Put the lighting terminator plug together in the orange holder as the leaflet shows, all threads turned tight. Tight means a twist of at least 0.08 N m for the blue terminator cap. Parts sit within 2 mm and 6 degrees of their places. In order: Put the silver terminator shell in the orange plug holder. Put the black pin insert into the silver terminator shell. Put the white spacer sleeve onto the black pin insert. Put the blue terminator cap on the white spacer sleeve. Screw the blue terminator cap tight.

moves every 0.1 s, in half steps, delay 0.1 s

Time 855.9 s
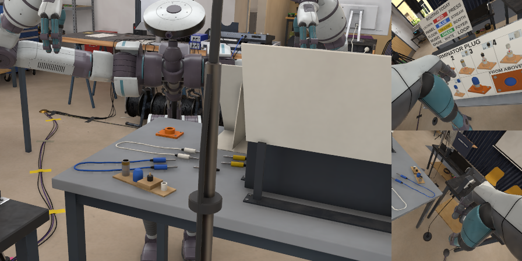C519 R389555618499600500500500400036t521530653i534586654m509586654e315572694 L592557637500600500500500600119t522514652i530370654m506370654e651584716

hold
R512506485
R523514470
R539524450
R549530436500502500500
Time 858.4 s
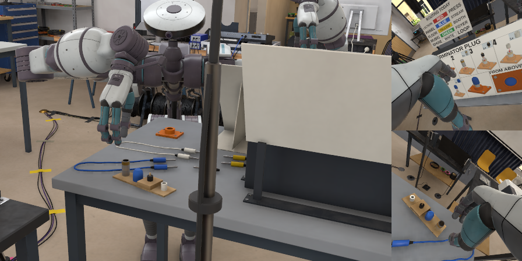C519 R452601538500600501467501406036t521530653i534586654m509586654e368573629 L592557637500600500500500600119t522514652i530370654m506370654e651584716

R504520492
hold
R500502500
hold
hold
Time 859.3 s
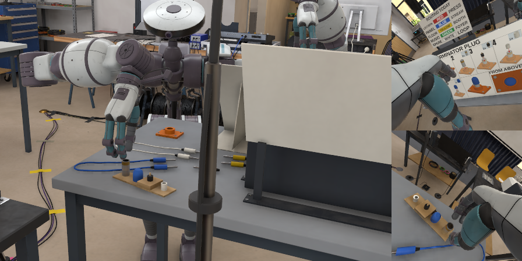C519 R457610534500600500465500406030t521533653i534584654m509585654e373578626 L592557637500600500500500600119t522514652i530370654m506370654e651584716

R504540495t500503500m500499500
R500528500t501509498i499495499m500495499
R498514501t500499501i500500501m500499501
Rt500503500i500498500m500498500
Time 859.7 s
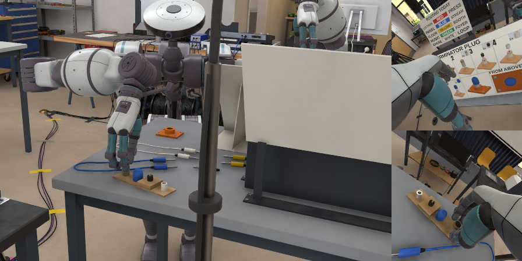C519 R457616533500600500465500406020t522540652i533580654m509581653e373581625 L592557637500600500500500600119t522514652i530370654m506370654e651584716

Rt499493502i501502501m500502501
hold
hold
Rt500504500i500496500m500497500
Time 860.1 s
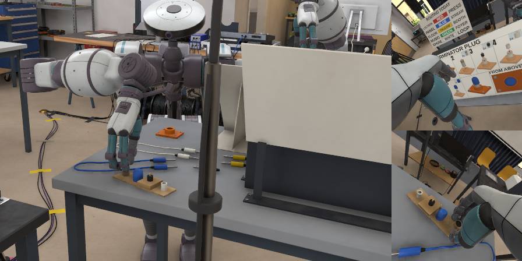C519 R457617533500600500465500406027t521535653i534581655m509582654e373581625 L592557637500600500500500600119t522514652i530370654m506370654e651584716

Rt500506500i500494500m500495500
Rt500506500i500494500
Rt500505500i500494500m500495500
Rt500505500i500494500m500495500
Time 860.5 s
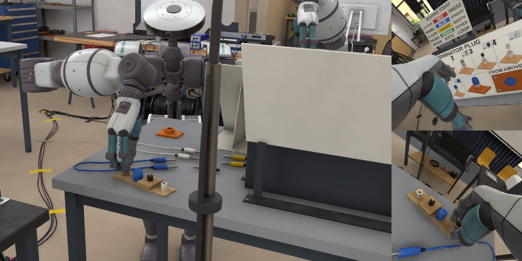C519 R457617533500600500465500406017t521540653i534576655m509578654e373581625 L592557637500600500500500600119t522514652i530370654m506370654e651584716

Rt500502500i500498500m500495500
Ri499498499m501500500
Rt501511497i499494498m500497498
Rt502520493i498490496m500493496
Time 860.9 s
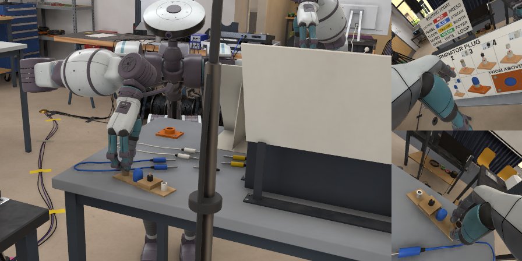C519 R457617533500600500465500406013t521541654i534573655m509575655e373581625 L592557637500600500500500600119t522514652i530370654m506370654e651584716

hold
R500492500t502519494i498489497m499491497
R501478502m499490496
R504462509
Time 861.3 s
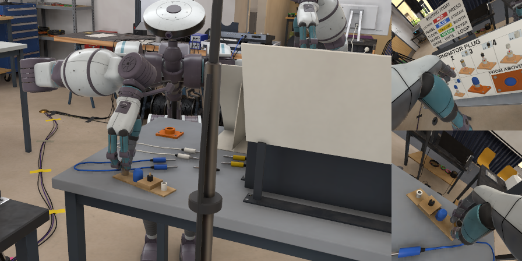C519 R457616533500600500465500406009t521544653i534572655m509575654e373581625 L592557637500600500500500600119t522514652i530370654m506370654e651584716

R508448523t503519494
R514444546t503520493i497490496
R522446572
R525454592503500501500t504521493i498489496m500489496
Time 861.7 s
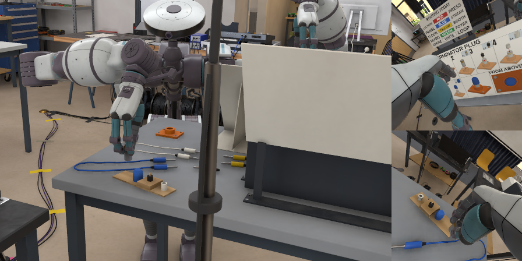C519 R459606539500600499465499406009t521544653i534571655m509575654e372576626 L592557637500600500500500600119t522514652i530370654m506370654e651584716

R530460603506500498500t504523492i498488496m499488495
R533470610508500497500t504525491i497487495m499487494
R534478612511500498500e492474510
R532484613511500498500t504524491e493452514
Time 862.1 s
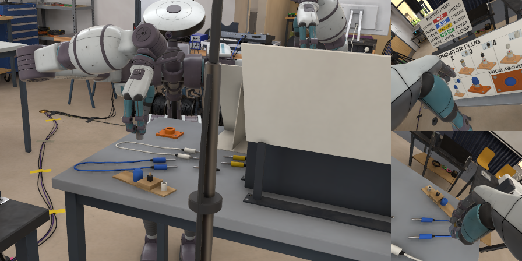C519 R466599563502600502465503406008t521544653i534571655m508574654e369571629 L592557637500600500500500600119t522514652i530370654m506370654e651584716

R532488613512500497500e498450516
R533492615512500497500e499466510
R533500615512500497500e506466508
R535502614512500497500e506452513
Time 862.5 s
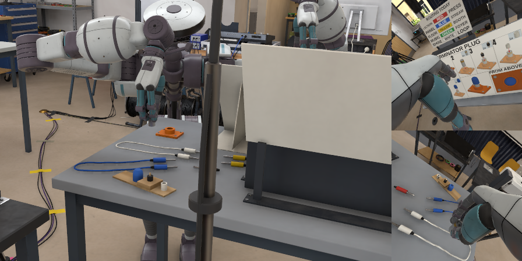C519 R472597586504600508465509407008t521544653i533571655m508574654e368563632 L592557637500600500500500600119t522514652i530370654m506370654e651584716

R533506615512500497500e507460510
R532512613512500497500e513478501
R530522607512500497500
R528528592512500497500
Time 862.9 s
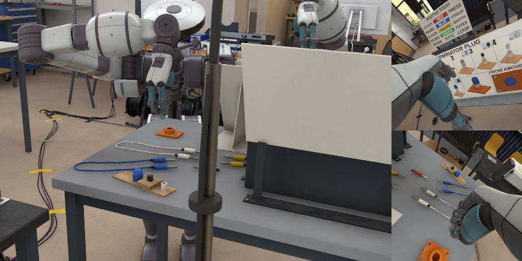C519 R478599608506599514466515407008t521544653i533571655m508574654e370557633 L592557637500600500500500600119t522514652i530370654m506370654e651584716

R524534575512500497500
R517536554511500498500
R510536534509500499500
R504528517
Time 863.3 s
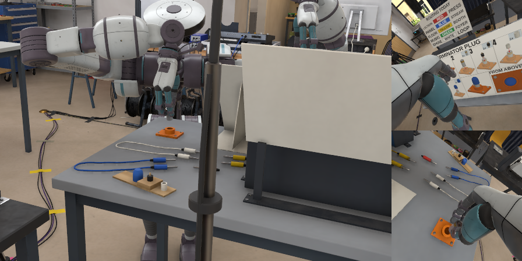C519 R482606620508598520466521408008t521544653i533571655m508574654e373560630 L592557637500600500500500600119t522514652i530370654m506370654e651584716

R502516506
hold
hold
hold
R500514493
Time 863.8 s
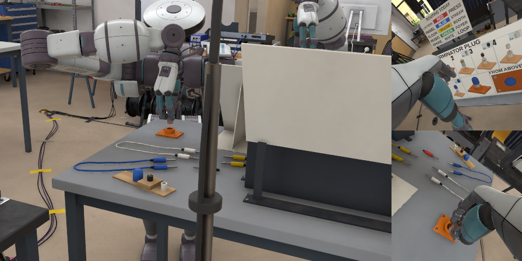C519 R482608621508598521466522409008t521544653i533571655m508574654e373561630 L592557637500600500500500600119t522514652i530370654m506370654e651584716

R499528488
R498530489
R499518496
R499508498
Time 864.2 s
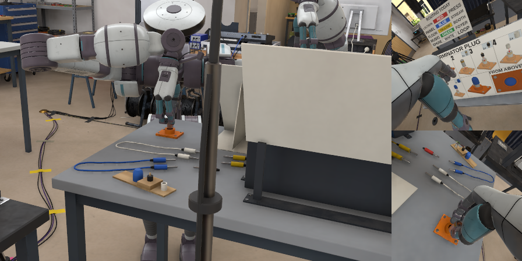C519 R482612620507597521466522409008t521544653i533571655m508574654e372564629 L592557637500600500500500600119t522514652i530370654m506370654e651584716

R499504498e498500501
R498504497e497498502
R498504497e498500501
R498504497497500502500e498494501
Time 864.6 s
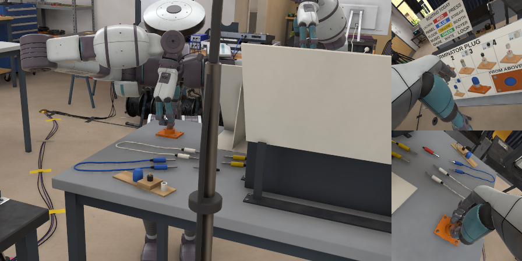C519 R482613619508597521466522409008t522544653i533571655m508574654e372564629 L592557637500600500500500600119t522514652i530370654m506370654e651584716

R497504499492500503500t501524491i498488495m500489495
R501500504486500504500
R503502508483500507500
R504502509479500509500
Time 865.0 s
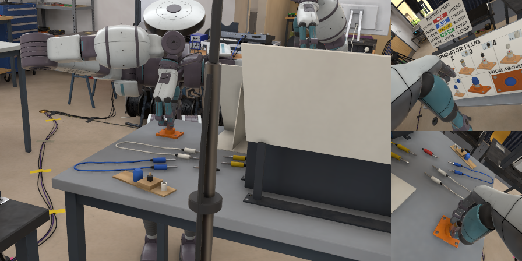C519 R482614619506599515466516407008t522544653i534571654m508574654e374562629 L592557637500600500500500600119t522514652i530370654m506370654e651584717

R504504509478500507500
R504504509483500507500e522470500
R502504506489500505500e515468504
hold
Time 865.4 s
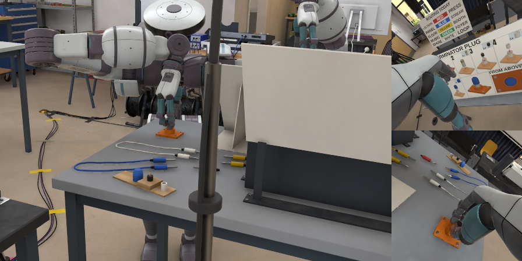C519 R482614620501600502465502406008t521544653i534571654m509574654e378556629 L592557637500600500500500600119t522514652i530370654m506370654e651584716

R501500502497498502500
hold
R498500501500500500500
hold
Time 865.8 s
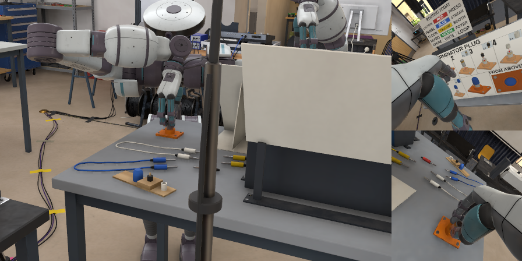C519 R482614620500600500466500406008t521544653i534571654m509574654e378555629 L592557637500600500500500600119t522514652i530370654m506370654e651584716

R500502500
R500506500
R500510500
R500512500
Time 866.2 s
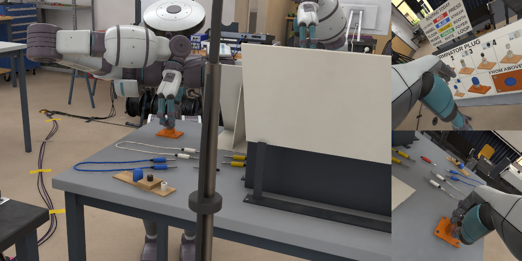C519 R482615620500600500465500406008t521544653i534571654m509574654e378556629 L592557637500600500500500600119t522514652i530370654m506370654e651584716

hold
R500506500
Rt501512496i499494498m500494497
Rt500501500i500500501m500499500
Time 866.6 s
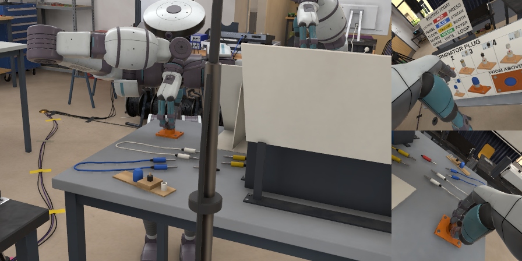C519 R482616621500600500465500406008t521544653i534571654m509574654e378557628 L592557637500600500500500600119t522514652i530370654m506370654e651584716

Rt500499500i500501500m500501500
hold
Rt500500499i500501499m500501500
Ri500502500m500501500
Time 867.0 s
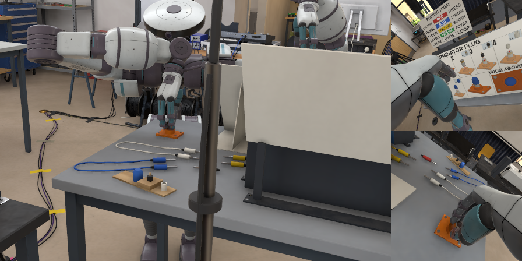C519 R482617620500600500465500406013t521541653i534572654m509576654e378557628 L592557637500600500500500600119t522514652i530370654m506370654e651584716

Rt500496500i500506500m500505500
Rt500492500i500511500m500510500
Rt500492500i499510500
Rt500496500i499505500m500503500
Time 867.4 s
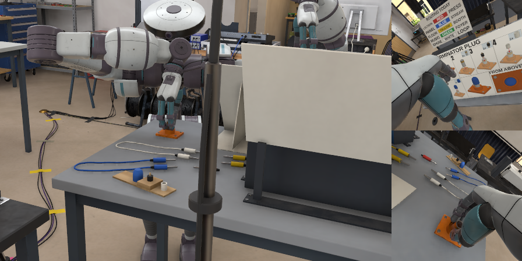C519 R482617620500600500465500406021t521537653i534578654m509581654e378557628 L592557637500600500500500600119t522514652i530370654m506370654e651584716

Rm500498500
Ri500499500
hold
hold
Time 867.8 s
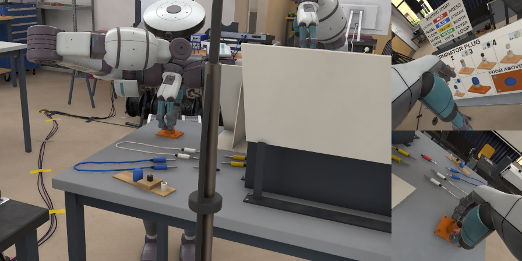C519 R482617620500600500465500406029t521533653i533583654m509583654e378557628 L592557637500600500500500600119t522514652i530370654m506370654e651584716

R500482500
R499462496
R498440479
R497434459e488472518
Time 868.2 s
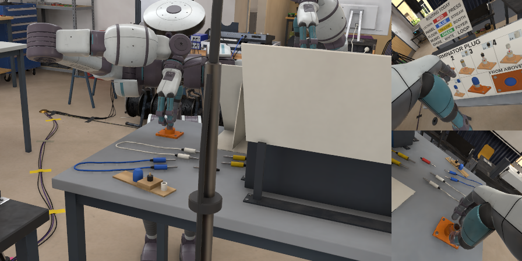C519 R482612620500600500465500406029t521533653i533582654m509582654e378555629 L592557637500600500500500600119t522514652i530370654m506370654e651584716

R494438430e482478517
R491452407e485494510
R489466392e491504504
R488476388497500499500e493510500
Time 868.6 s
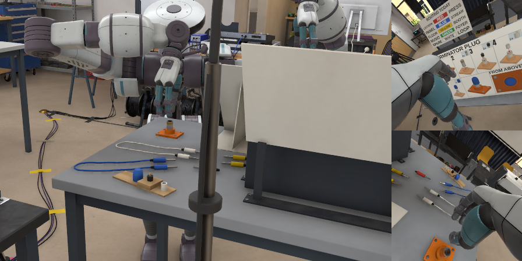C519 R481600606500600501465501406029t521533653i533582654m509582654e376551632 L592557637500600500500500600119t522514652i530370654m506370654e651584716

R488482388e496510498
R488486388e501512494
R490490387e504512492
R490496387
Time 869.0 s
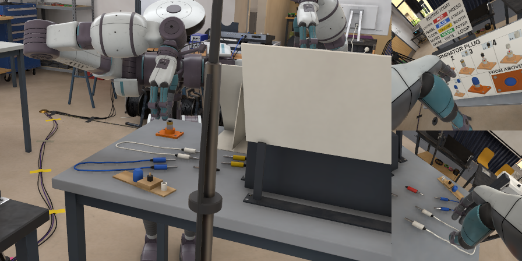C519 R479596581500600501465501406029t521533653i533582654m509582654e376554631 L592557637500600500500500600119t522514652i530370654m506370654e651584716

R489500385
R489504385
R490506387
R490510387
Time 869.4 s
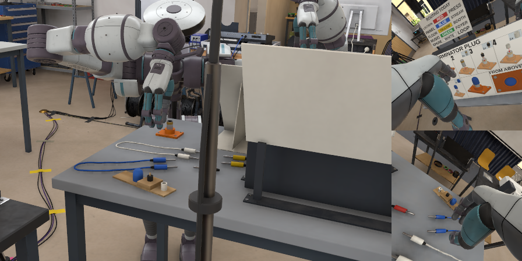C519 R477596561500600502465501406029t521533653i533582654m509582654e378556629 L592557637500600500500500600119t522514652i530370654m506370654e651584716

R490514387
R491520388e534512482
R490526391496500501500e537516480
R491528396
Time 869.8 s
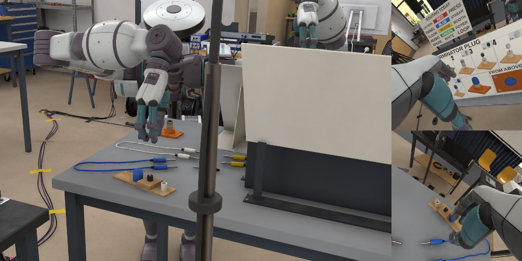C519 R475599538500600502465502406029t521533653i533582654m509582654e385560625 L592557637500600500500500600119t522514652i530370654m506370654e651584716

R492536412
R494542430
R496542455
R499536474
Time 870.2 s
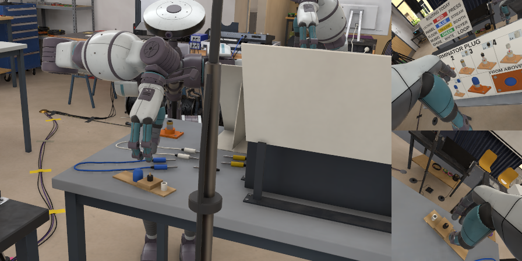C519 R473607521500600501465501406029t521533653i533582654m509582654e394565620 L592557637500600500500500600119t522514652i530370654m506370654e651584716

R501524490
hold
R501502502
hold
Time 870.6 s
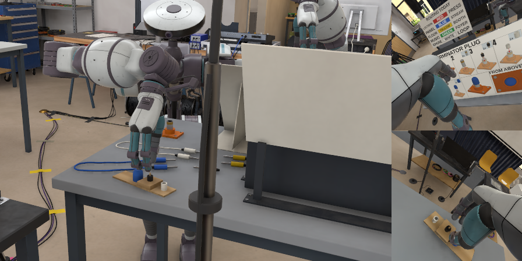C519 R473609520500600500465500406029t521533653i533582654m509582654e394567619 L592557637500600500500500600119t522514652i530370654m506370654e651584716

hold
R505512497t500503500i500497500m500497500
R508524494t500502500i501500500m501500500
R508534494t501505499i500498500m500498500
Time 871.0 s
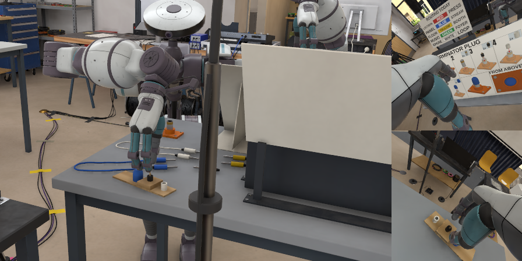C519 R474612519500600500465500406025t521535653i534581654m509581654e394568619 L592557637500600500500500600119t522514652i530370654m506370654e651584716

R505534497t500501500i500498500m500498500
R502528499t500501500i500499500m500499500
R502518499t500504499i500498499m500498499
R500508500t500499500i500501500m500501500
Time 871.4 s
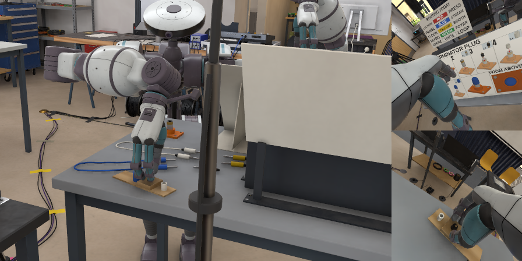C519 R474617519500600500465500406023t521537653i534580654m509580654e395570618 L592557637500600500500500600119t522514652i530370654m506370654e651584716

Rt500502500i500499500m500499500
R500502500t500505499i499497500m500497500
Rt501509498i499495499m500495499
Rt500498501i500501501m500500501
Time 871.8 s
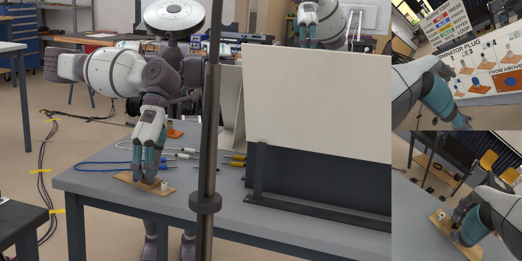C519 R475618519500600500465500406016t522541652i533577654m509578654e394571618 L592557637500600500500500600119t522514652i530370654m506370654e651584716

Rt500498502i501499501m500499501
Rt499499502i501498501m500497501
Rt500504500i500495500m500495500
Rt500506500i500494500m500495500
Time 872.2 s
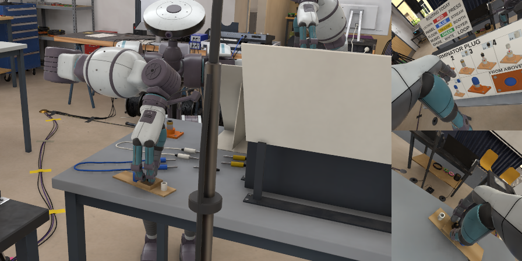C519 R475618519500600500465500406014t521541654i534575655m509575655e394571618 L592557637500600500500500600119t522514652i530370654m506370654e651584716

Rt500506500i500494500m500495500
Rt500502500i500494500m500495500
Rt500502499i499498499m500499499
Rt501507497i499497498m500498498
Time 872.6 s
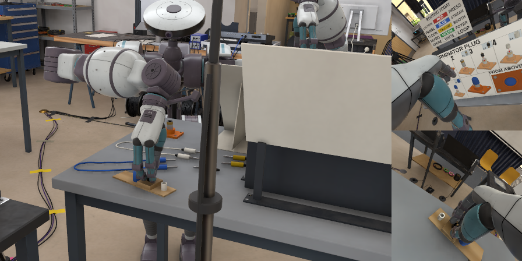C519 R475618519500600500465500406006t521544654i534570656m509570655e394571618 L592557637500600500500500600119t522514652i530370654m506370654e651584716

Rt501512496i499496498m500497498
Rm500496498
R500492500i499494498
R500480500m499495498
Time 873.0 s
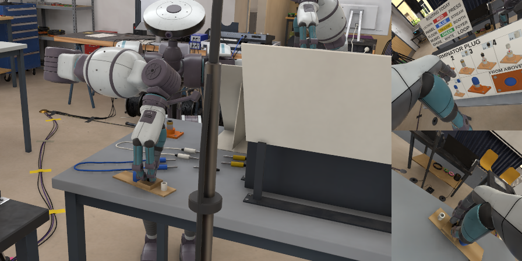C519 R475618519500600500465500406004t521546653i534571655m509571654e394571618 L592557637500600500500500600119t522514652i530370654m506370654e651584716

R501462504
R502450513
R502440532
R505440554
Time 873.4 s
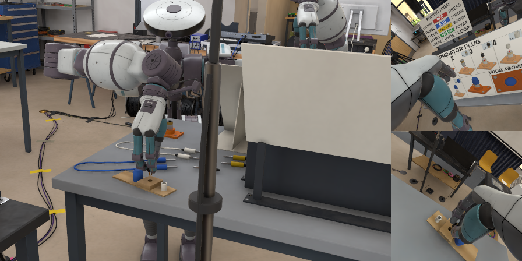C519 R475609521500600500465500406003t521546653i534571655m508569654e394566620 L592557637500600500500500600119t522514652i530370654m506370654e651584716

R505444576
R506452592
R507462601503500501500
R508468605504500499500
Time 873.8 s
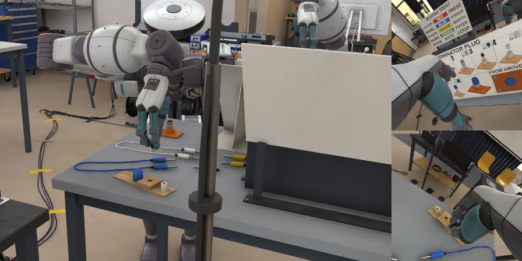C519 R476600536500600499465499406003t521546653i534571655m508569654e388562623 L592557637500600500500500600119t522514652i530370654m506370654e651584717

R510474609506500498500e465474523
R508478610508500497500e468472524
R508484610509500499500e474478519
R506488611
